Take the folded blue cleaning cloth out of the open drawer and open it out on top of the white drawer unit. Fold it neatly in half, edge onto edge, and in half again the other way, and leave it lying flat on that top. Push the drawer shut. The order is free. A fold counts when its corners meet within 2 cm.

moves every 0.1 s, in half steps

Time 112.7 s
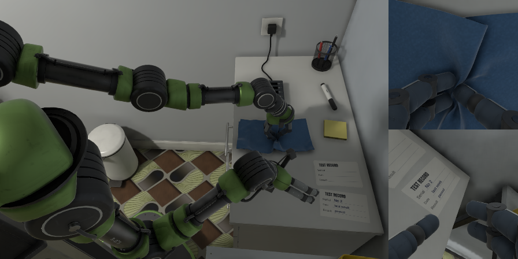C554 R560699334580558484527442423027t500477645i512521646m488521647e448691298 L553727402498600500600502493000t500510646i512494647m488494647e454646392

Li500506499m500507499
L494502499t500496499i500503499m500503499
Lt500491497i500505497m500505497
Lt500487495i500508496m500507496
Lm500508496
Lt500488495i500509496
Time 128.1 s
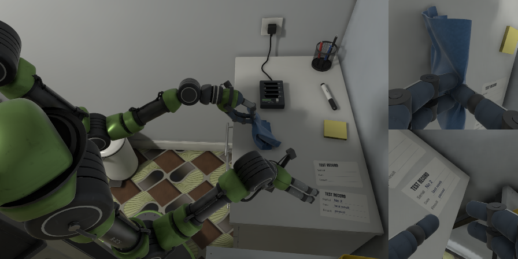C554 R560699334580558484527442423027t500477645i512521646m488521647e448691298 L529701404562578495578438494000t500508645i512495647m488495647e398688388

L482462500
L467442500
L454434498500500502500
L439438494501502506500
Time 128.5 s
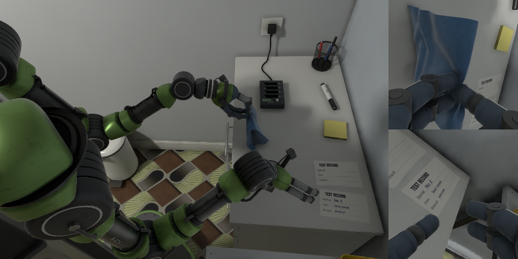C554 R560699334580558484527442423027t500477645i512521646m488521647e448691298 L524693404562579495578438494000t500508645i512495647m488495647e397688388

L427444488500504508500
L418454482500504510500
L413458479501506512500
L409464478501506514500
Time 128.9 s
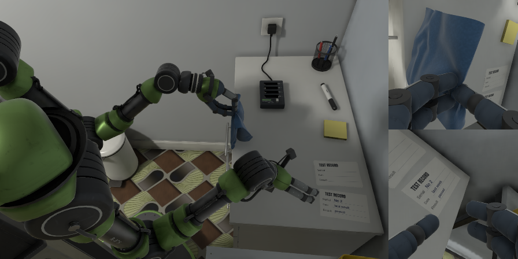C554 R560699334580558484527442423027t500477645i512521646m488521647e448691298 L511685401557582494581443491000t500508645i512495647m488495647e391690387

L409464478501506514500
L409466478501506514500
L411466480501506514500
L424472481501506512500
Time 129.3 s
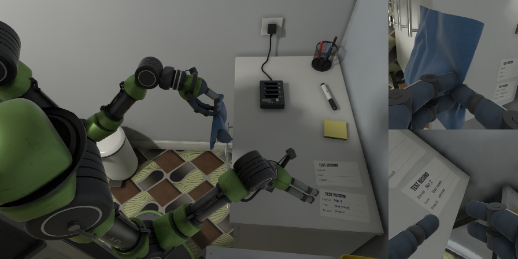C554 R560699334580558484527442423027t500477645i512521646m488521647e448691298 L497680398550586493585449488000t500508645i512495647m488495647e386691385

L439478486500504510500
L461486491
hold
hold
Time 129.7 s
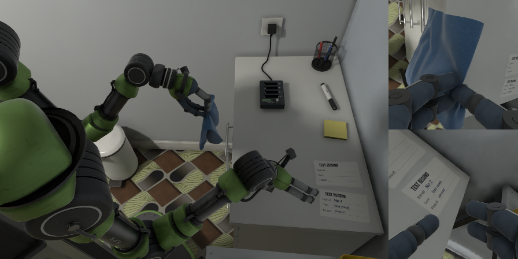C554 R560699334580558484527442423027t500477645i512521646m488521647e448691298 L490678397547588492587452487000t500508645i512495647m488495647e383691385

hold
L498498499
hold
hold
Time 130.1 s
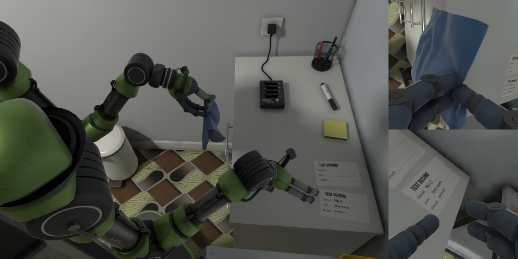C554 R560699334580558484527442423027t500477645i512521646m488521647e448691298 L490678397547588492587452487000t500508645i512495647m488495647e384691385

hold
hold
hold
hold
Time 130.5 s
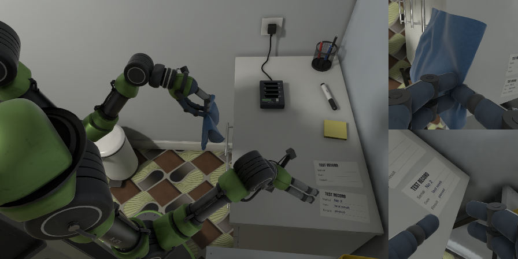C554 R560699334580558484527442423027t500477645i512521646m488521647e448691298 L490678396547588492587452487000t500508645i512495647m488495647e384691385

hold
hold
hold
hold
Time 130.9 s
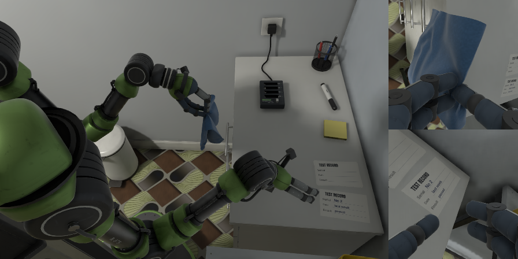C554 R560699334580558484527442423027t500477645i512521646m488521647e448691298 L490678396547588492587452487000t500508645i512495647m488495647e384691385

hold
hold
hold
hold
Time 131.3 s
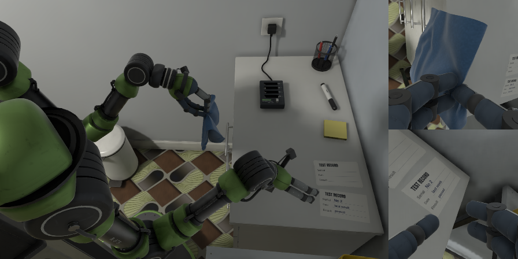C554 R560699334580558484527442423027t500477645i512521646m488521647e448691298 L490678396547588492587452487000t500508645i512495647m488495647e384691385

hold
hold
hold
hold
hold
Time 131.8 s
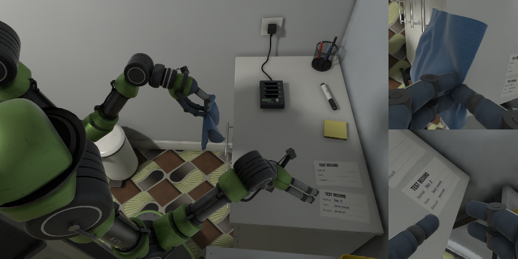C554 R560699334580558484527442423027t500477645i512521646m488521647e448691298 L490678396547588492587452487000t500508645i512495647m488495647e384691385

hold
hold
hold
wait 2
L498502499
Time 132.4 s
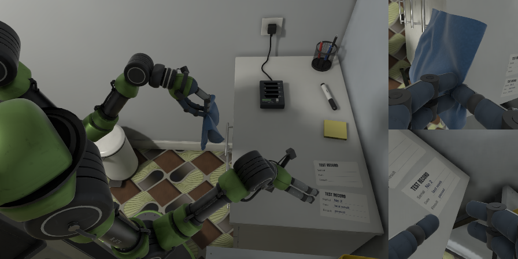C554 R560699334580558484527442423027t500477645i512521646m488521647e448691298 L490678396547588492587452487000t500508645i512495647m488495647e384691385

Re504510501 L498508499e500510500
Re507516504 L498516499e502518500
R498496499e512526505 L498524500e502526501
Re516530507 L498528500e502532501
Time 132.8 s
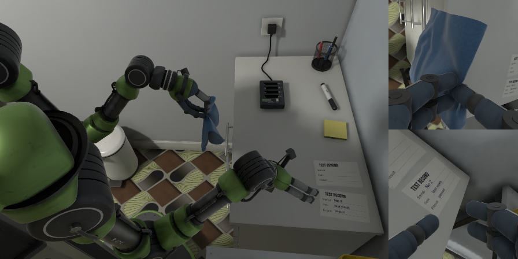C554 R560699334580558484527442423027t500477645i512521646m488521647e449693298 L490680396547588492587452487000t500508645i512495647m488495647e383693385

Re518536508 L498536500e502538501
Re523542509 L498540499e502544501
Re525546511 L498546499e502548500
Re529548512 L498550499e502552500
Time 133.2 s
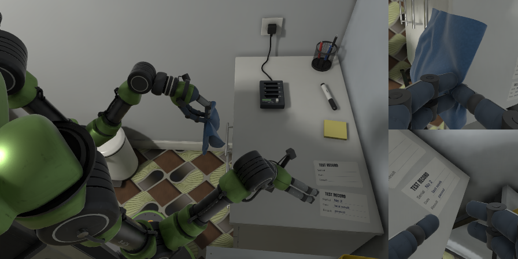C554 R560699334580558484527442423027t500477645i512521646m488521647e452700300 L490687396547588492587452487000t500508645i512495647m488495647e383700385

Re532550513 L498552500e500554500
Re534550515 L498556500e500556500
Re534550515 L498556500e500556500
Re537548516 L498556499e500556500
